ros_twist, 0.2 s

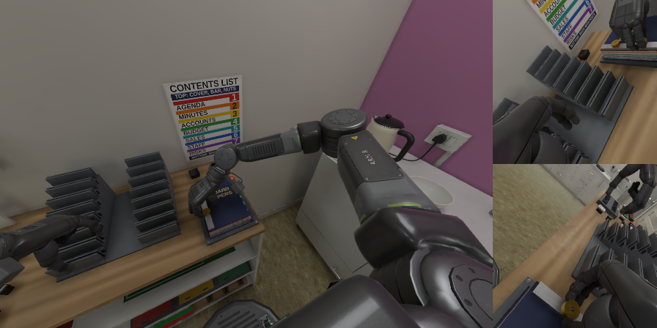R 414 -38 78, 0 0 -100, -8 100 0, 19, tips 13 28 124, 23 61 125, 7 62 125, -10 40 59, -21 40 54. L 379 258 162, 0 0 -100, -86 50 0, 62, tips 15 -8 124, 24 -85 125, 6 -85 125, -10 -41 66, -21 -39 60. Base. Camera 76 -33 580, 67 -31 -67, -41 -91 1

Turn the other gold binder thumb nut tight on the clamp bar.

right_twist: {linear: {x: 0.000, y: 0.000, z: 0.000}, angular: {x: 0.00, y: 0.01, z: -0.79}}
right_gripper: {position: 0.004}
right_thumb: {thumb_x: -0.002, thumb_y: 0.000, thumb_z: -0.005}
right_index: {index_x: 0.000, index_y: 0.000, index_z: 0.000}
right_middle: {middle_x: -0.004, middle_y: -0.005, middle_z: -0.003}
right_ring: {ring_x: 0.000, ring_y: 0.005, ring_z: -0.004}
right_little: {little_x: -0.002, little_y: 0.006, little_z: -0.003}
left_twist: {linear: {x: 0.000, y: 0.000, z: 0.000}, angular: {x: 0.00, y: 0.00, z: 0.00}}
left_gripper: {position: 0.062}
left_thumb: {thumb_x: 0.000, thumb_y: 0.000, thumb_z: 0.000}
left_index: {index_x: 0.000, index_y: 0.000, index_z: 0.000}
left_middle: {middle_x: 0.000, middle_y: 0.000, middle_z: 0.000}
left_ring: {ring_x: 0.000, ring_y: 0.000, ring_z: 0.000}
left_little: {little_x: 0.000, little_y: 0.000, little_z: 0.000}
cmd_vel: {linear: {x: 0.000, y: 0.000}, angular: {z: 0.00}}
